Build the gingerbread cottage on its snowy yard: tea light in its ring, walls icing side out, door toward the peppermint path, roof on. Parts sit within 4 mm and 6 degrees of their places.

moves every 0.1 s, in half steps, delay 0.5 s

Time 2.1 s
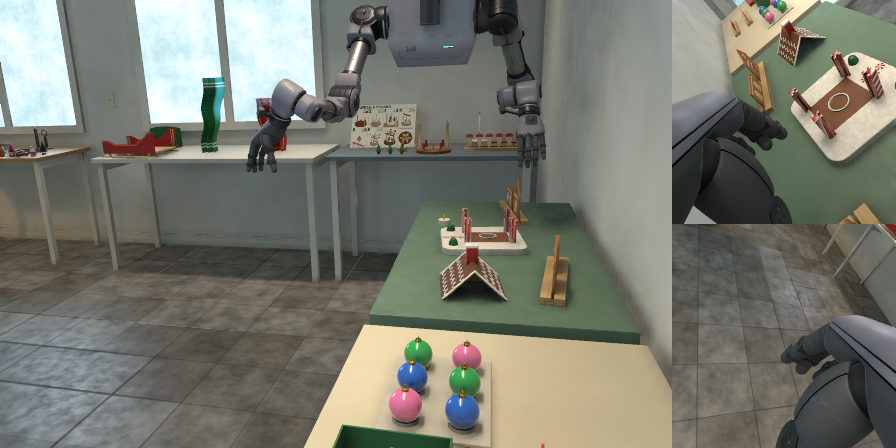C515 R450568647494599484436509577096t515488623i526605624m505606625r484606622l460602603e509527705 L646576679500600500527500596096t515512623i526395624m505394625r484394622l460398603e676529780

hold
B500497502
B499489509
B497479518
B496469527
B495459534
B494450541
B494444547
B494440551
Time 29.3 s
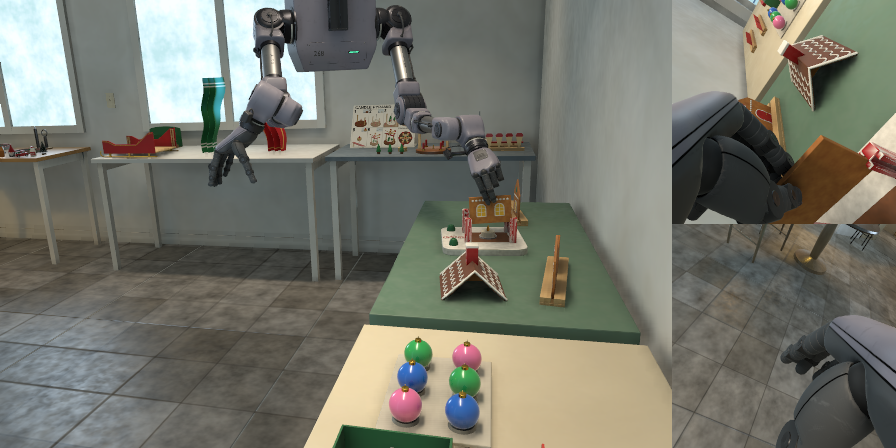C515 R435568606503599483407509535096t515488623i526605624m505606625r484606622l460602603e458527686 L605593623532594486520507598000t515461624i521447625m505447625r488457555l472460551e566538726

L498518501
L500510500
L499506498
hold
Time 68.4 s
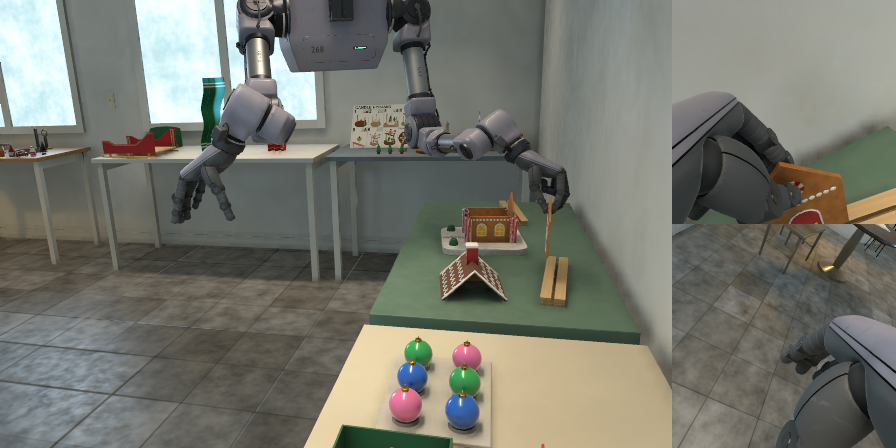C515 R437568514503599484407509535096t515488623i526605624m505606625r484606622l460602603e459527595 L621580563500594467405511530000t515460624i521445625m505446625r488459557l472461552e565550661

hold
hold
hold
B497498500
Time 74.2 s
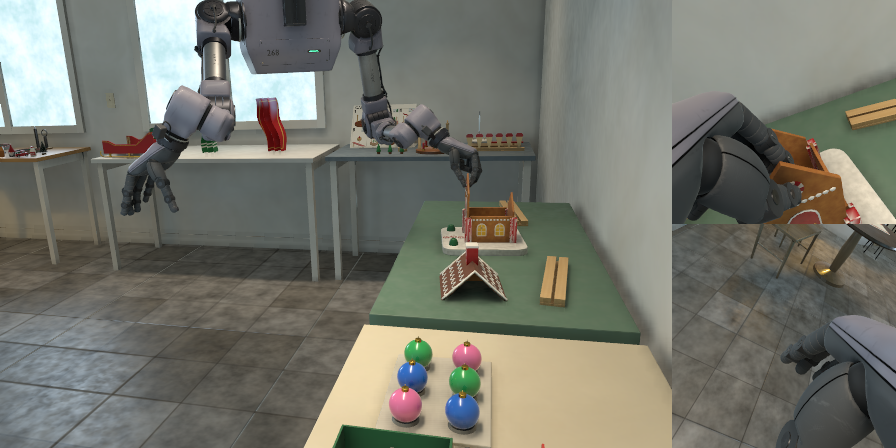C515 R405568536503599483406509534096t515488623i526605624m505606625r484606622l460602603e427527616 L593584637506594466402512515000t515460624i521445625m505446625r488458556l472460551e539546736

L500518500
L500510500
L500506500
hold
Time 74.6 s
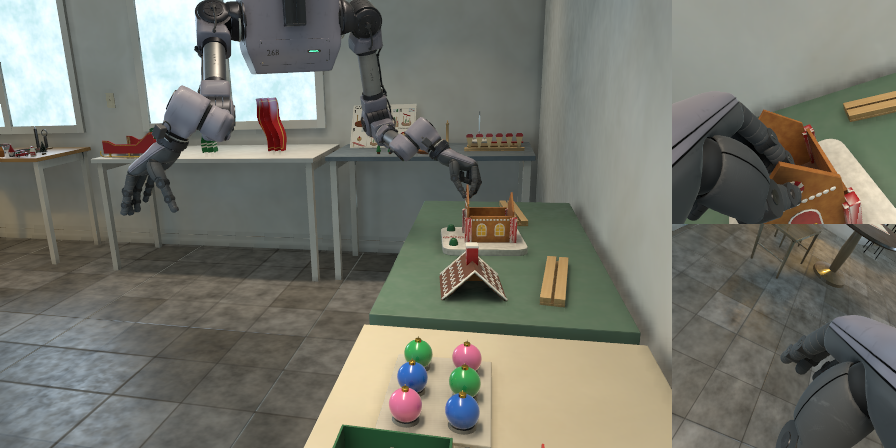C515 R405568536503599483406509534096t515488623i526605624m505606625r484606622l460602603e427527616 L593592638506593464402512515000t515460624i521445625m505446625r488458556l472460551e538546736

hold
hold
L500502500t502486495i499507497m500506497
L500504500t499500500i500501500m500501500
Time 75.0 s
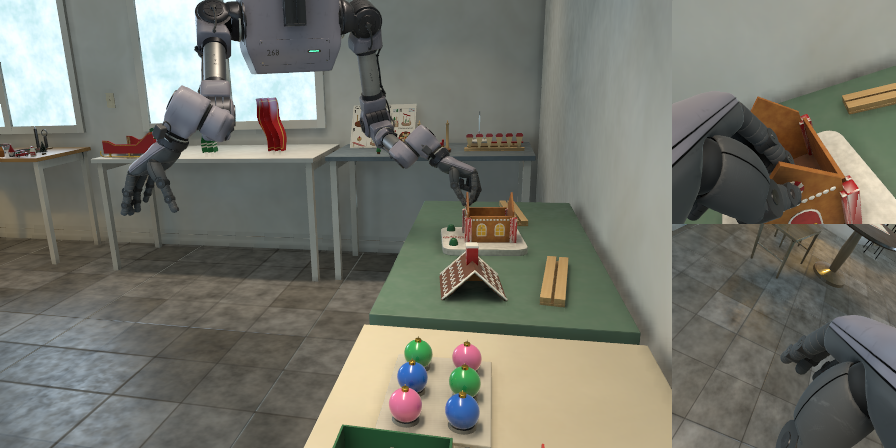C515 R405568536503599483406509534096t515488623i526605624m505606625r484606622l460602603e427527616 L593596638506593464402512515000t515460624i521445625m505446625r488458556l472460551e537547735

L500500500t500501500i500499500m500499500
L500498500
L500494500t500500499i500499500m500499500
L500486500t500500499i500499500m500499500
L500470500t500504500i500495500m500495500
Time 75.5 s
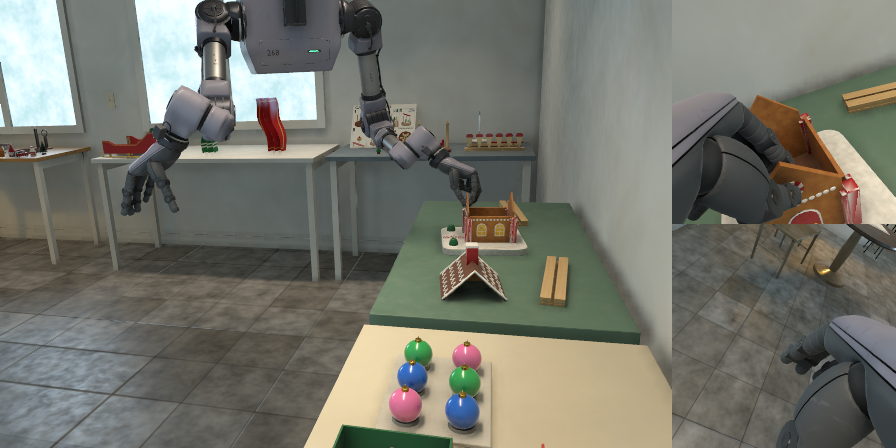C515 R405568536503599483406509534096t515488623i526605624m505606625r484606622l460602603e427527616 L593597638506593464402512515000t515460624i521445625m505445625r488458556l472460551e537547735

L500456497t501509500i501492500m500492500r500501505l500501504
L497454481503508500500t501512501i501490500m500489500r500502506l501502505
L494460458507518499500t500512500i501489500m500489500r500501507l501502506
L489480434514530499500t500511500i501489500m500489500r500501505l500501504
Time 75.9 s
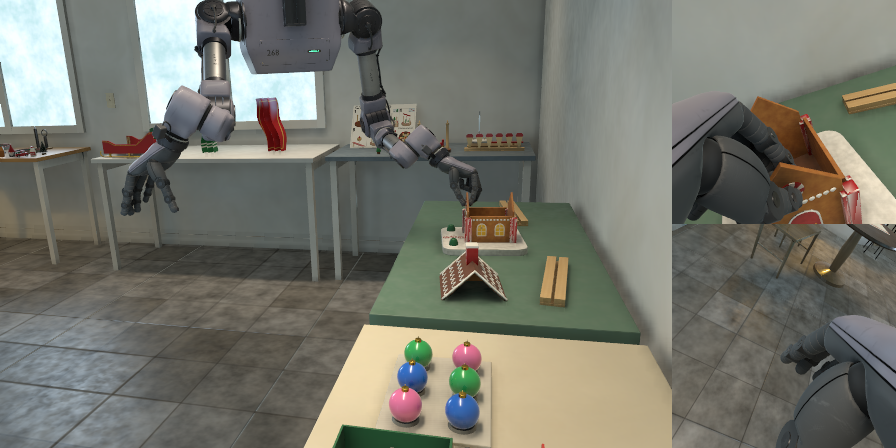C515 R405568536503599483406509534096t515488623i526605624m505606625r484606622l460602603e427527616 L593595638506593464402512515004t514462624i521443626m505444625r488458556l472460551e537547736

L484496412519540497500t500509500i501491500m500491500r500500504l500500503
L482502403522546495500
L482504406522548492500
L482504406521550491500
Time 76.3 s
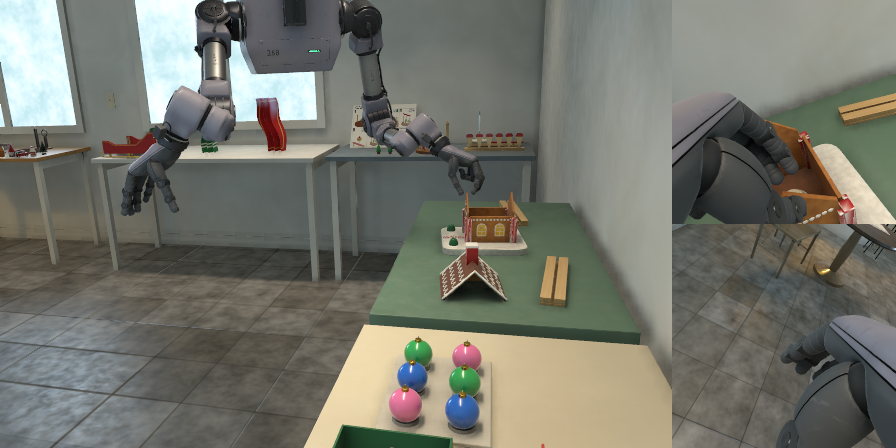C515 R405568536503599483406509534096t515488623i526605624m505606625r484606622l460602603e427527616 L592586634504594466403512522026t515474624i522433625m505432625r489460562l473462556e539547733

L482504406518552488500
L482504409518552485500
L480504410517552483500
L480506410516552482500
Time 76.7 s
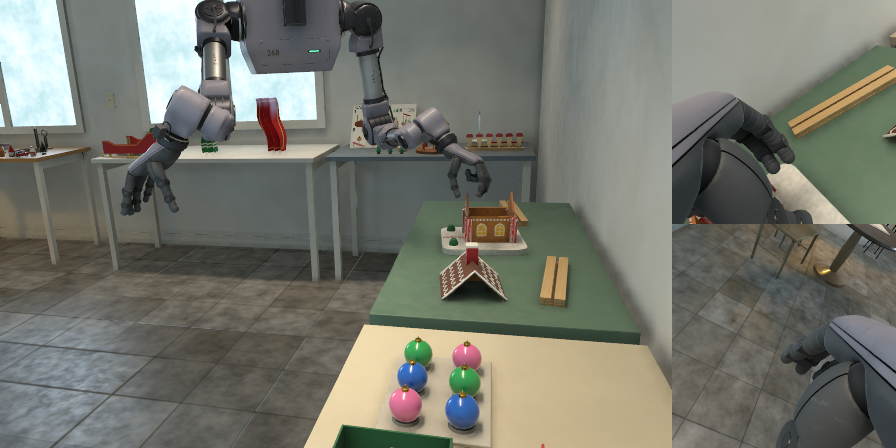C515 R405568536503599483406509534096t515488623i526605624m505606625r484606622l460602603e427527616 L589586617499598479414509550043t515482624i523424625m505424625r489460566l473462559e538551717

L480506407515554480500
L479506406513554479500
L477506403509554477500
L475508401506552476500
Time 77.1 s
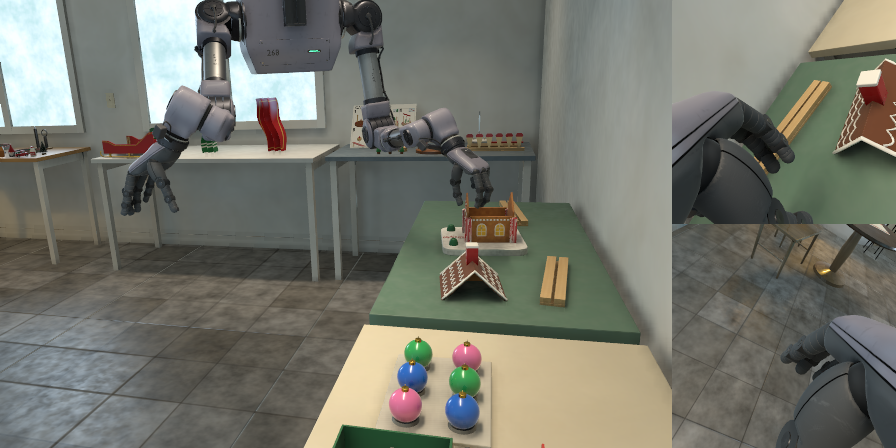C515 R405568536503599483406509534096t515488623i526605624m505606625r484606622l460602603e427527616 L585587597503600494440507580044t515482624i523424625m505424625r489460566l473462559e537552695

L477512400505550478500
L482516422502538483500
L488520448500526487500
L494522477499514493500
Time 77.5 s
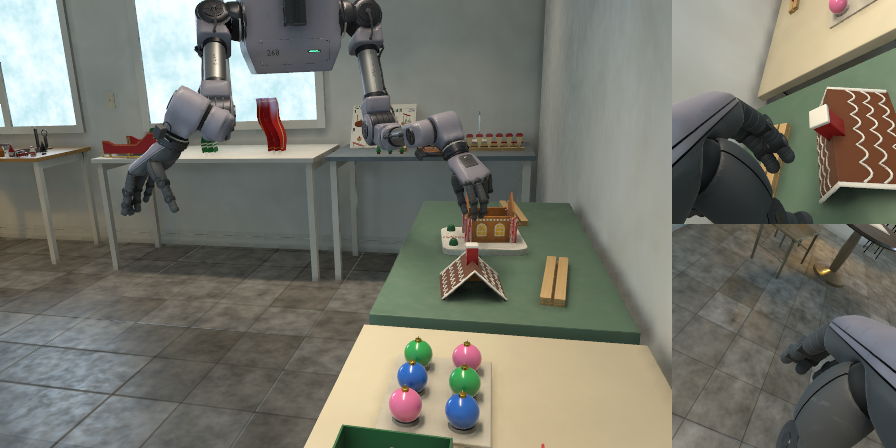C515 R405568536503599483406509534096t515488623i526605624m505606625r484606622l460602603e427527616 L581589576518598501478503598044t515482624i523424625m505424625r489460566l473462559e536547675

L499518493
L501512502
L501504502
hold
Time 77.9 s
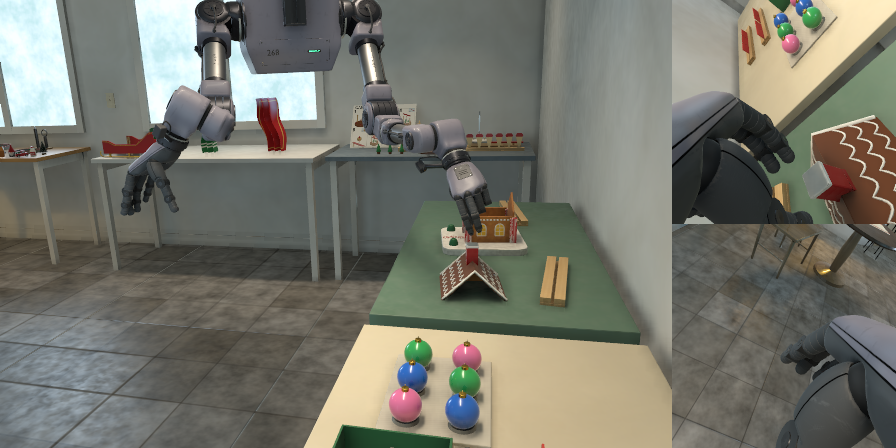C515 R405568536503599483406509534096t515488623i526605624m505606625r484606622l460602603e427527616 L577591557532595496511500599044t515482624i523424625m505424625r489460566l473462559e535537657

hold
L499516498
L497530497
L499534498
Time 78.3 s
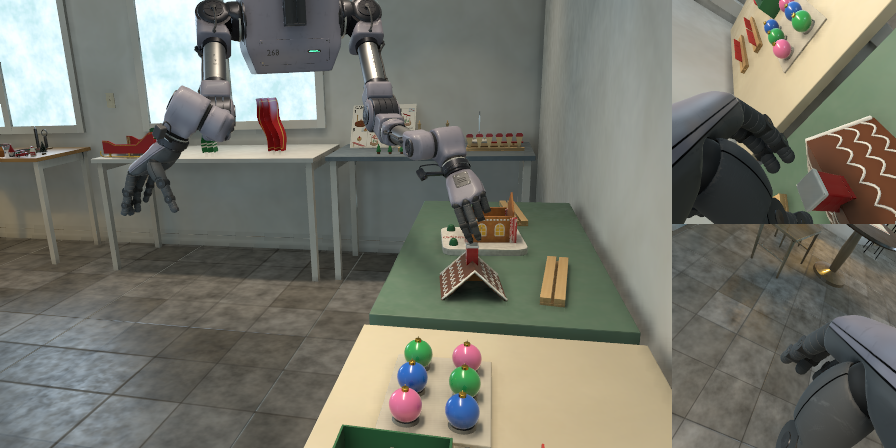C515 R405568536503599483406509534096t515488623i526605624m505606625r484606622l460602603e427527616 L577594555534594495515500599044t515482624i523424625m505424625r489460566l473462559e536535654

L500534500
L500528500
L500520500
L500512500
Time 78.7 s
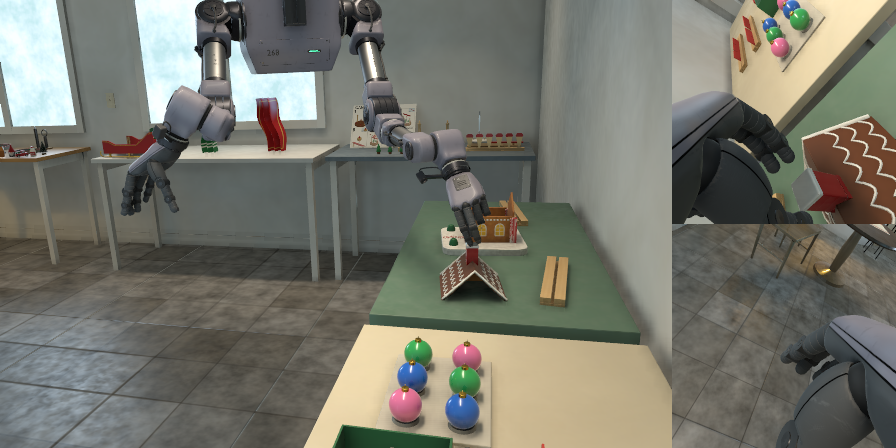C515 R405568536503599483406509534096t515488623i526605624m505606625r484606622l460602603e427527616 L576598554534594495515500599044t515482624i523424625m505424625r489460566l473462559e536534653

hold
L500502500
hold
hold
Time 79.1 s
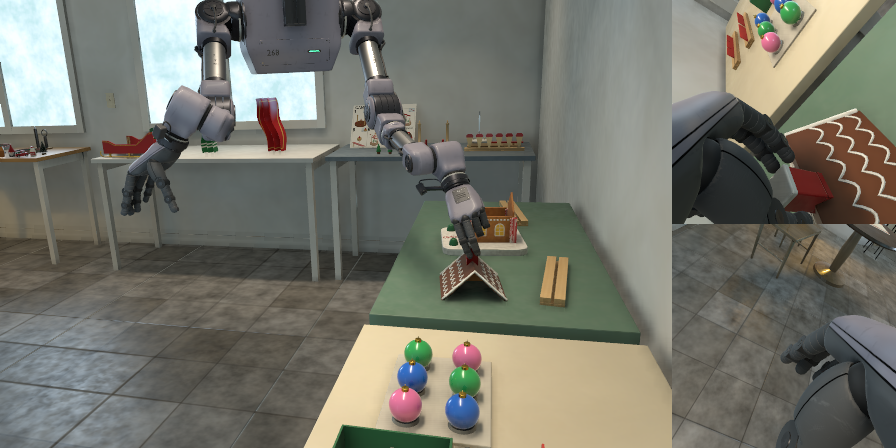C515 R405568536503599483406509534096t515488623i526605624m505606625r484606622l460602603e427527616 L576603554534594495515500599044t515482624i523424625m505424625r489460566l473462559e536533651

hold
Lt500496500i500504500m500504500
Lt500494500i500505500m500505500
Li500505500m500505500
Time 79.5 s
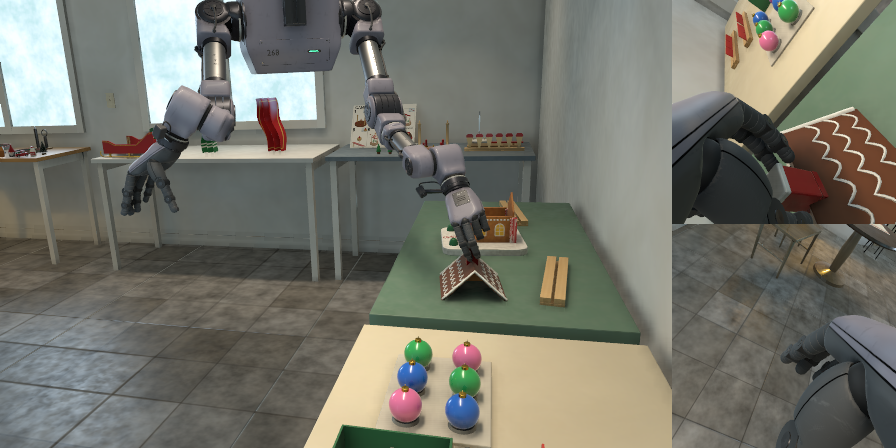C515 R405568536503599483406509534096t515488623i526605624m505606625r484606622l460602603e427527616 L576605554534594495515500599044t515482624i523424625m505424625r489460566l473462559e537532650

Lt500496500i499505500m500505500
Lt500496500i499505500m500505500
Li499505500m500505500
Lt500496500i499506500m500505500
Lt500496500i499506500m500505500
Lt500501500i499506500m500505500
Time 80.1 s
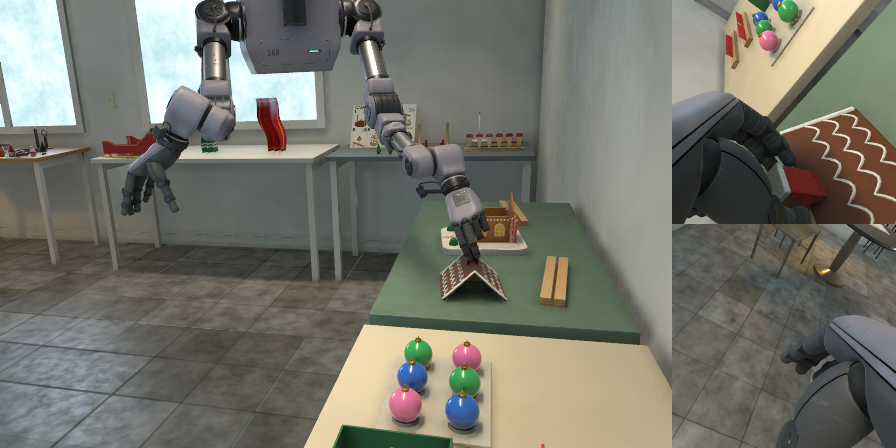C515 R405568536503599483406509534096t515488623i526605624m505606625r484606622l460602603e427527616 L576605554534594495515500599033t515477624i523429625m505429625r489460566l473462559e537532650

Lt500495499i500503499m500503499
Lt501483495i499508497m500506497r500500498l500500498
Lt503471491i499511496m500510495r500500497
L500496500t503471489i499513495m500511494l500500497
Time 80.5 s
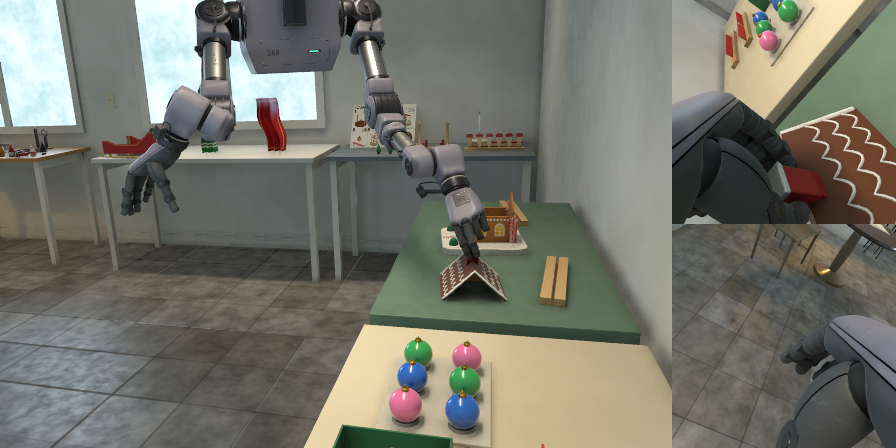C515 R405568536503599483406509534096t515488623i526605624m505606625r484606622l460602603e427527616 L576605554534594495515500599025t515474624i522434626m505434625r489460566l473462559e537532650

L500488500t503471490i499515495m500513495r500500497
L500478500r500500497l500500498
L499470498l500500498
L500464497m500514494r500500497l500500498
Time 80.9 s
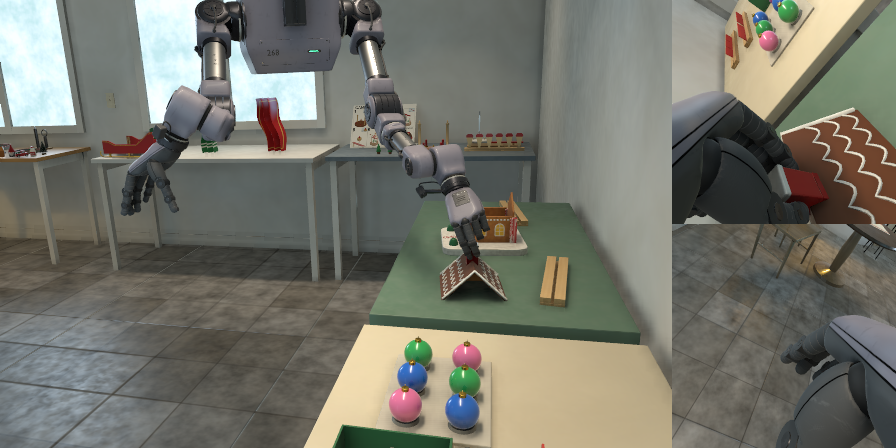C515 R405568536503599483406509534096t515488623i526605624m505606625r484606622l460602603e427527616 L576605554534594495515500599022t515474624i522437626m505437625r489460566l473462559e537532650

L500464497
L500474500r500499497l500499498
hold
hold
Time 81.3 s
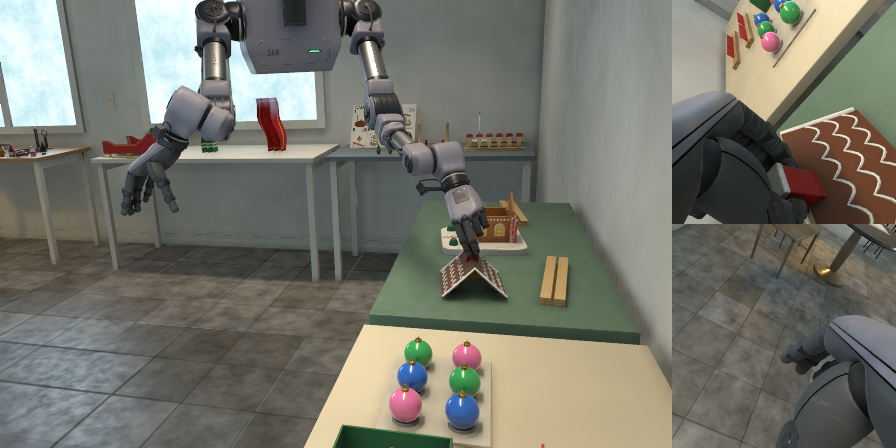C515 R405568536503599483406509534096t515488623i526605624m505606625r484606622l460602603e427527616 L576603555534594495515500599020t515472624i522437625m505436625r489460561l473462556e536533652

Lt504472490r500499499l500499498
hold
hold
hold
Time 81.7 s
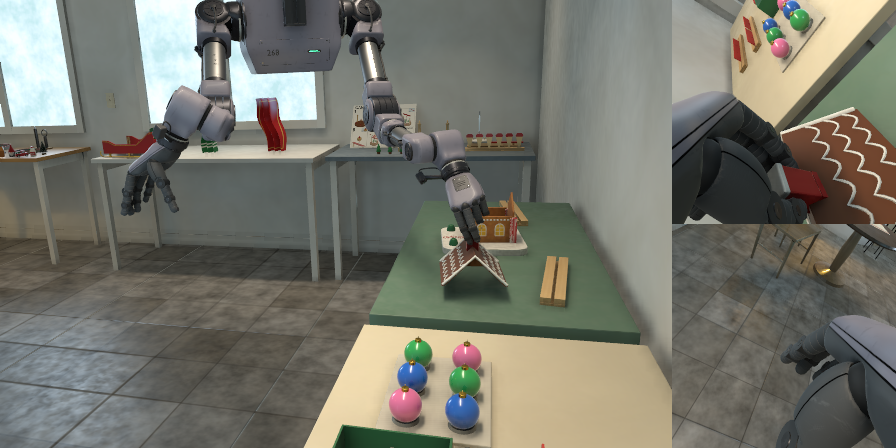C515 R405568536503599483406509534096t515488623i526605624m505606625r484606622l460602603e427527616 L576596554534594495515500599020t515472624i522437626m505436625r488459558l473462553e536535653

L502498499
hold
L502498499
hold
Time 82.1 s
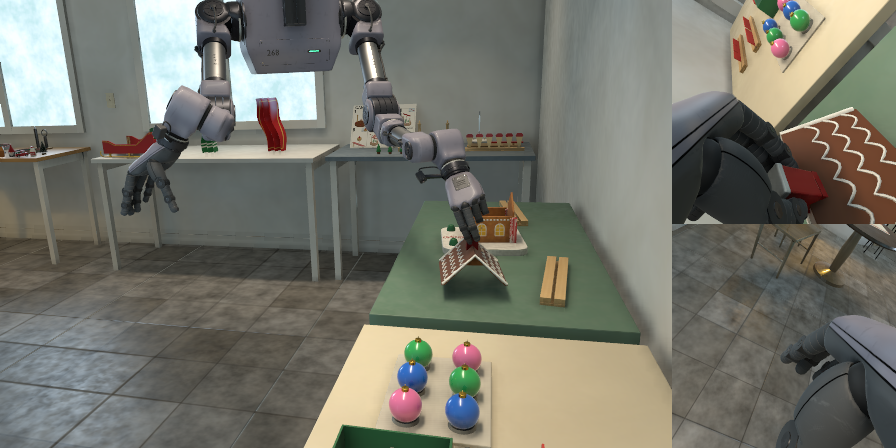C515 R405568536503599483406509534096t515488623i526605624m505606625r484606622l460602603e427527616 L576596554534594495515500599020t515472624i522437626m505437625r488458557l472461551e536535653

hold
L500472500500504500500
L501442502500508500500
L508416516500514500500
L516406538502522499500
L527412564502530499500
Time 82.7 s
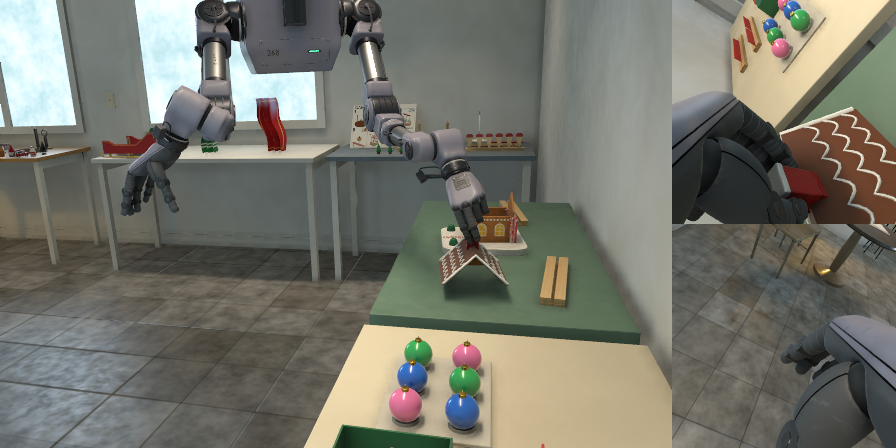C515 R405568536503599483406509534096t515488623i526605624m505606625r484606622l460602603e427527616 L576596554534594495515500599020t515472624i522437626m505437625r488458557l472461551e536535653

L534424581501540502500
L538436593501546502500
L541444596501550502500
L539452597501552502500
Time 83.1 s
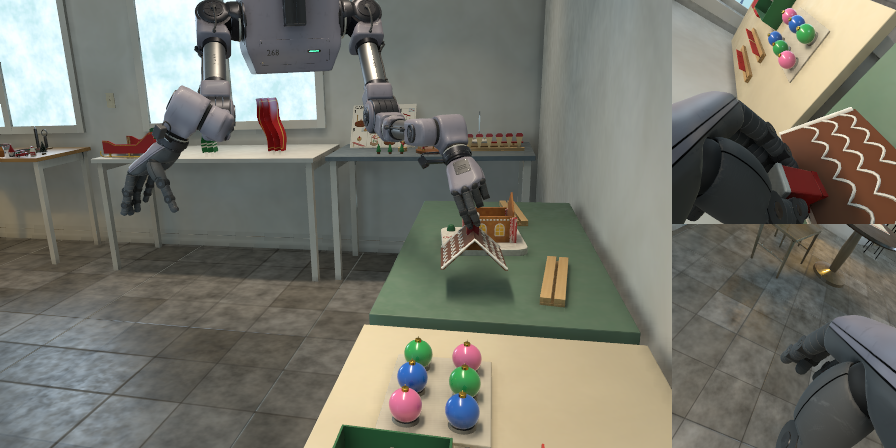C515 R404568536503599483406509534096t515488623i526605624m505606625r484606622l460602603e427527616 L577582557533594491523501597020t515472624i522437626m505437625r488458557l472461551e538538658

L538460593501550502500
L536468587501550502500
L537472589501550502500
L540478589501550502500
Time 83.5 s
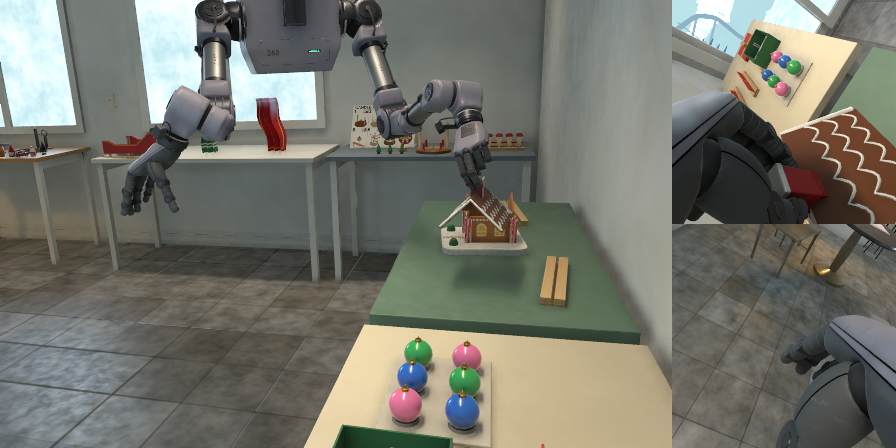C515 R405568536503599484406509534096t515488623i526605624m505606625r484606622l460602603e427527616 L583567572531594483547500588020t515472624i522437626m505437625r488458557l472461551e549542670

L541484593501552502500
L543490599503554503500
L547496607503556503500
L550508607500554503500
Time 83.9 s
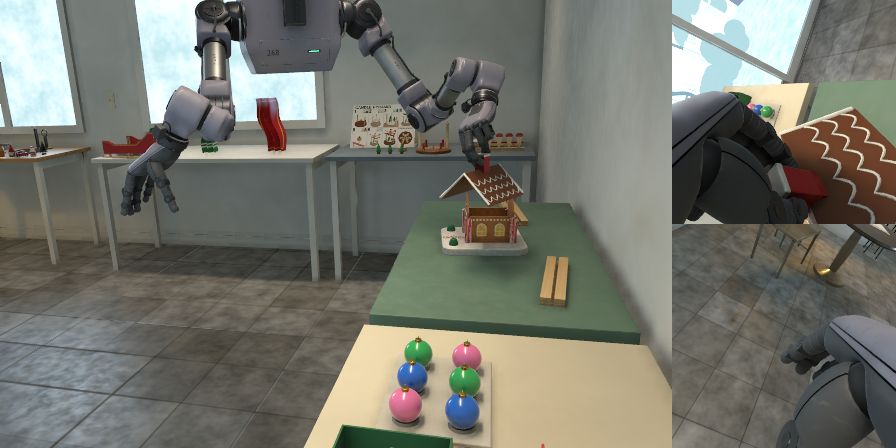C515 R405568536503599484406509534096t515488623i526605624m505606625r484606622l460602603e427527616 L592558594521594472580500560020t515472624i522437626m505437625r488458557l472461551e581533695

L546528602500550503500
L534560576501538502500
L522586549503528500500
L509586524503516500500
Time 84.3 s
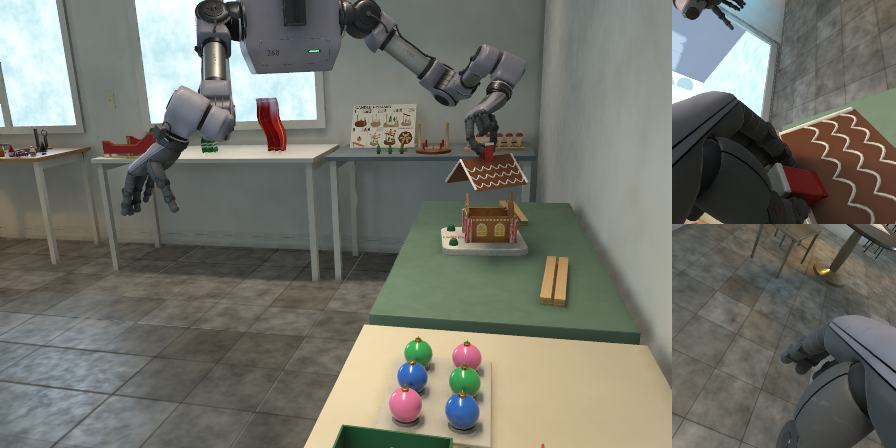C515 R404568536503599484406509534096t515488623i526605624m505606625r484606622l460602603e427527616 L599555612510594467596499529020t515472624i522437626m505437625r488458557l472461551e596518708

L506570508500508500500
L504544502500504500500
L503526500
L502512499502500499500
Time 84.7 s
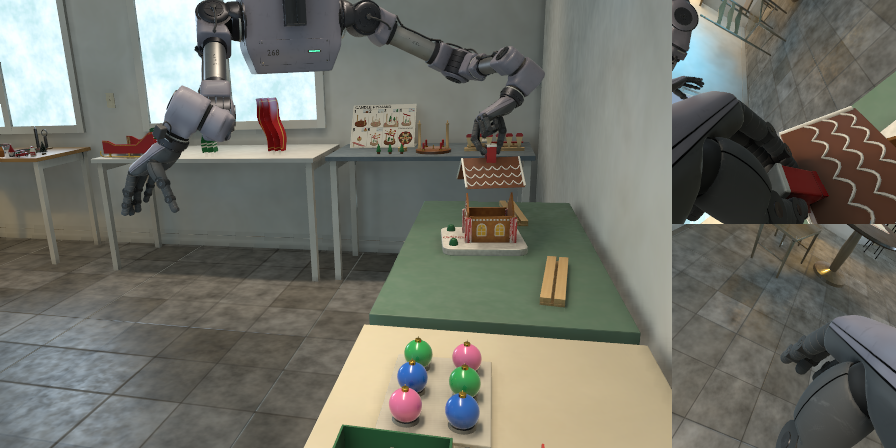C515 R405568536503599483406509534096t515488623i526605624m505606625r484606622l460602603e427527616 L608564634496594466599501490020t515472624i522437626m505437625r488458557l472461551e601509716

hold
hold
hold
L498506501
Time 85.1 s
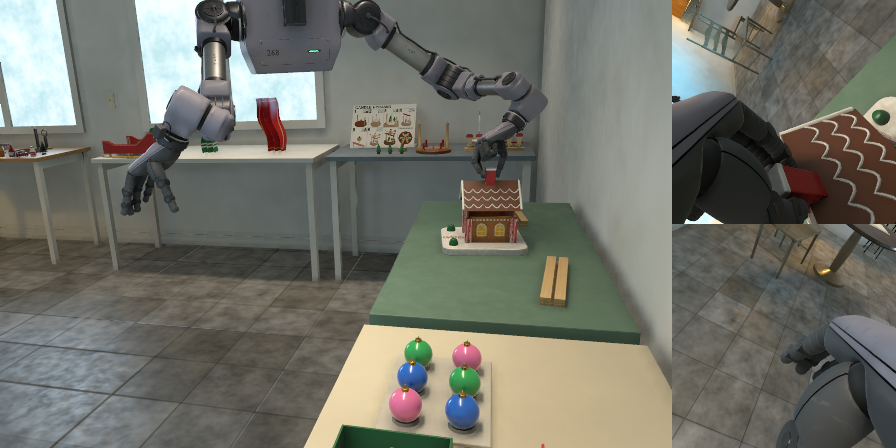C515 R405568536503599483406509534096t515488623i526605624m505606625r484606622l460602603e427527616 L608577636493594466599501483020t515472624i522437626m505437625r488458557l472461551e597517713

L497512503500500497500
L497516503
L500514503
L500510500
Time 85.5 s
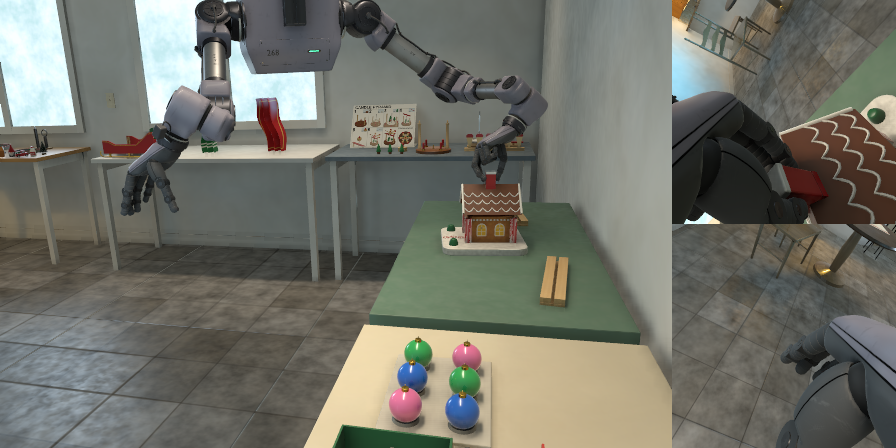C515 R405568536503599483406509534096t515488623i526605624m505606625r484606622l460602603e427527616 L608579635493594467599501483020t515472624i522437626m505437625r488458557l472461551e596519712

L500508500
hold
L502502499
hold
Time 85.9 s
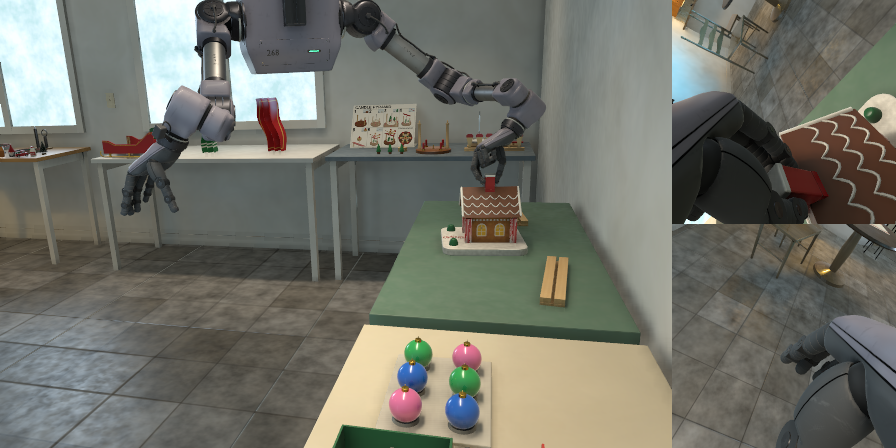C515 R405568536503599483406509534096t515488623i526605624m505606625r484606622l460602603e427527616 L608581636495594467599500483020t515472624i522437626m505437625r488458557l472461551e594520712

hold
L500504500t502478493i499512496m500510496r500499499l500499500
L500506500t501493498i500504499m500504499r500499500
L500504500t500501500i500499500m500499500r500501500l500501500
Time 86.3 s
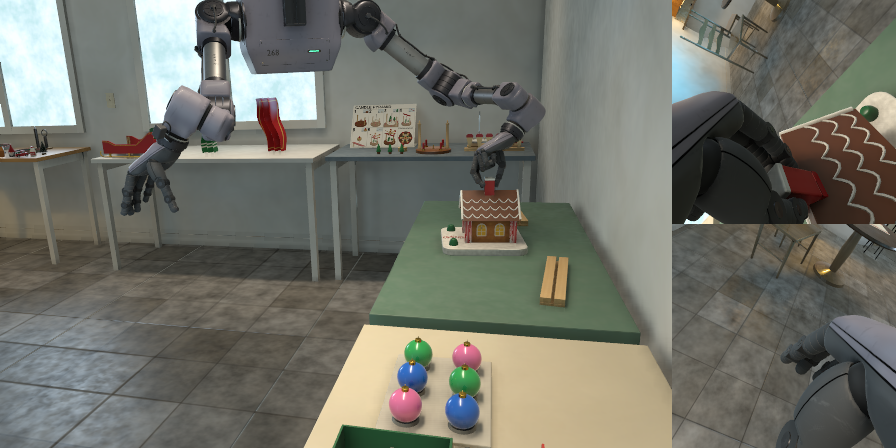C515 R405568536503599483406509534096t515488623i526605624m505606625r484606622l460602603e427527616 L608583636495594467599500483020t515472624i522437626m505437625r488458557l472461551e594521711

L500500500r500501501l500501500
L500498500i500499500m500499500
L500496500t500501500i500499500m500499500
L500488500t500502500i500497500m500497500
L500478500t500506500i501493500m500494500r500501502l500501502
L500464500t500508500i501491500m500491500r500501505l500501504
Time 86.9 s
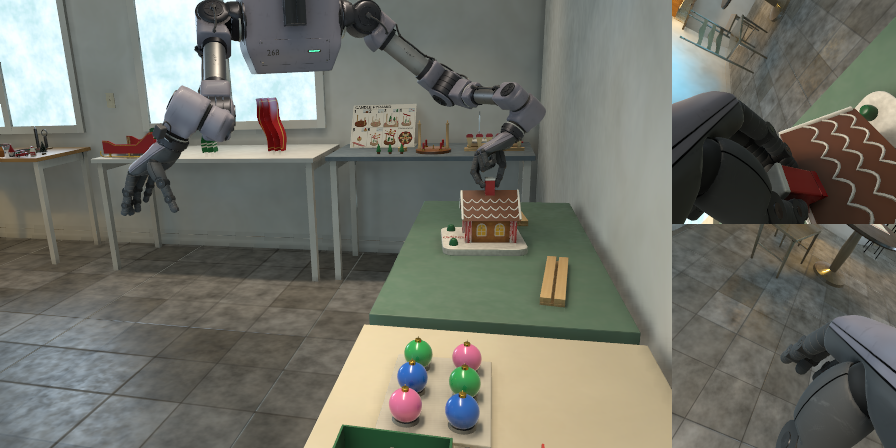C515 R405568536503599483406509534096t515488623i526605624m505606625r484606622l460602603e427527616 L608583636494594467599500483022t515473624i522436626m505436626r488457556l472460551e593521711

L497452500t500507500i501492500m500492500r500501505l500501506
L486438499r500501506l500501505
L469432497l500501504
L445434496r500500503l500500503
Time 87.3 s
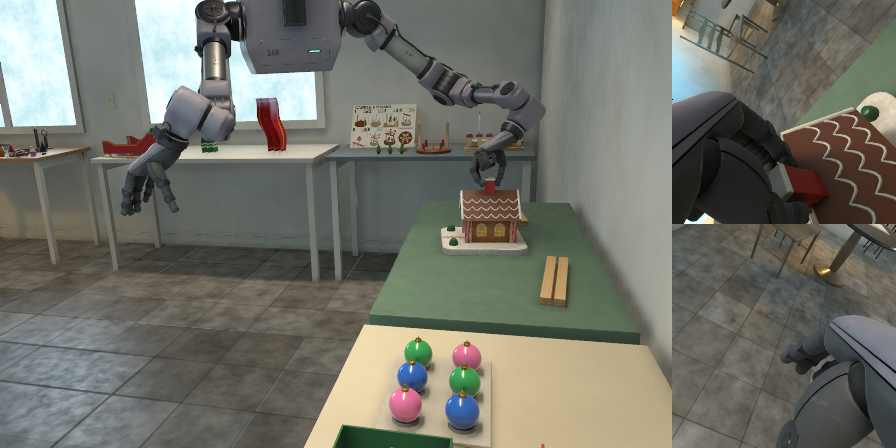C515 R405568536503599483406509534096t515488623i526605624m505606625r484606622l460602603e427527616 L608581636495594467599500483027t515475624i522433626m505433626r488458557l472461551e595519712

L424442496
L414456493r500500501
L417472494
L435484494500500503500
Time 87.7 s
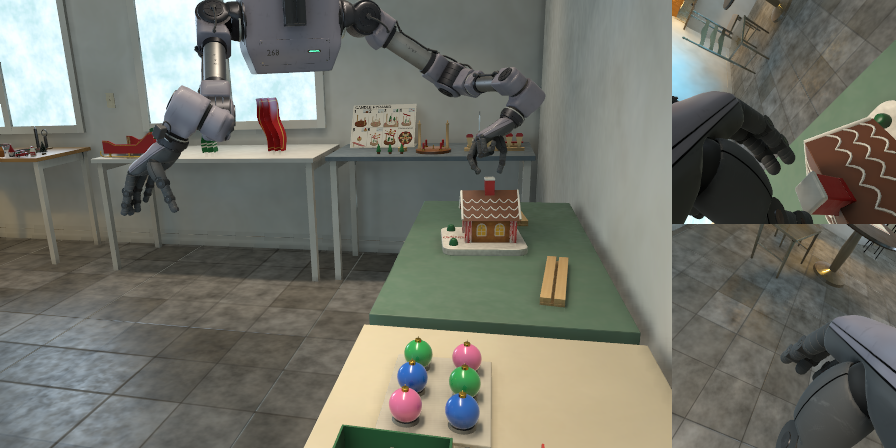C515 R405568536503599483406509534096t515488623i526605624m505606625r484606622l460602603e427527616 L607571636495594467599499483043t515483624i523424626m505425626r489460563l473462557e599513716

L461492496
L482498497
L494500499
hold
